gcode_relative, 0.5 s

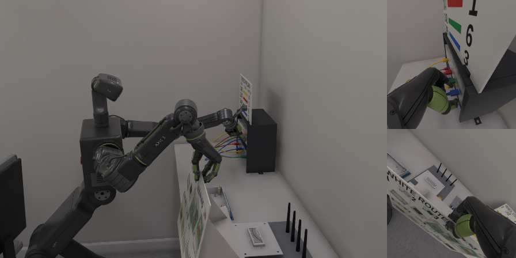R 322 -591 374, -27 1 -96, 96 0 -27, 0, tips 15 36 124, 21 49 125, 4 48 124, -11 46 120, -28 48 109. L 736 216 186, 55 -3 -84, -5 -100 0, 19, tips 14 -24 124, 15 -71 126, 7 -44 68, -10 -41 60, -22 -40 54. Base. Camera 71 -1679 905, 20 93 -32, 98 -21 -2

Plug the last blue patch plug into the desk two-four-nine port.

T2 G91 G1 X-32.1 Y2.8 Z36.4 A0.0 B0.0 C0.0 S17.3
T2 M100 (index) -0.1 1.0 -0.3
T2 M100 (middle) 0.0 0.1 3.6
T2 M100 (ring) 0.1 0.3 5.3
T2 M100 (little) 0.5 0.9 4.7
